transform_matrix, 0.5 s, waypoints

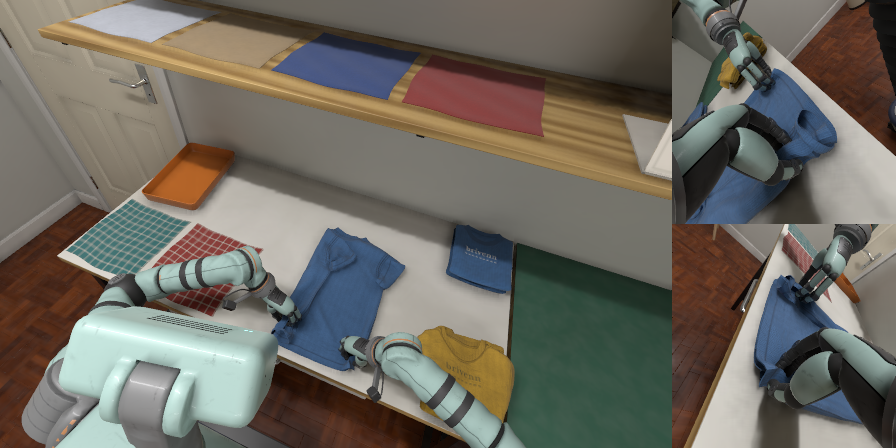R 425 -126 813, 0 0 -100, 36 93 0, 13, tips 14 30 102, 17 54 104, 4 57 104. L 446 70 825, 0 0 -100, -7 100 0, 15, tips 13 -26 104, 17 -53 105, 3 -54 105. Base. Camera 103 -170 1641, 64 22 -74, 38 -92 5
right matrix: -0.935 0.356 0.002 0.425 0.356 0.935 0.002 -0.126 -0.002 0.002 -1.000 0.813; gripper: 0.013; thumb: 0.014 0.030 0.102; index: 0.017 0.054 0.104; middle: 0.004 0.057 0.104
left matrix: -0.998 -0.070 -0.001 0.446 -0.070 0.998 0.000 0.070 0.001 0.000 -1.000 0.825; gripper: 0.015; thumb: 0.013 -0.026 0.104; index: 0.017 -0.053 0.105; middle: 0.003 -0.054 0.105
base: 0.000 0.000 0.000

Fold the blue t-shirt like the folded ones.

right matrix: -0.935 0.355 0.002 0.425 0.355 0.935 0.001 -0.126 -0.002 0.001 -1.000 0.812; gripper: 0.016; thumb: 0.013 0.027 0.104; index: 0.017 0.055 0.105; middle: 0.003 0.056 0.105
left matrix: -0.992 -0.128 -0.003 0.441 -0.128 0.992 0.001 0.073 0.002 0.001 -1.000 0.855; gripper: 0.016; thumb: 0.013 -0.025 0.104; index: 0.018 -0.053 0.105
